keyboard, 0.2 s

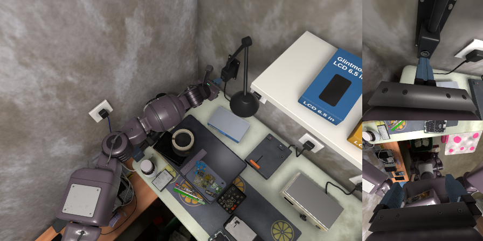R -46 604 -87, 0 100 0, 75 0 -66, 94. L 102 918 596, 63 42 65, 72 0 -70, 0. Camera 1125, -6 91 41, 100 7 0

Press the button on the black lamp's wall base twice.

L> a11 r9 s16 z40
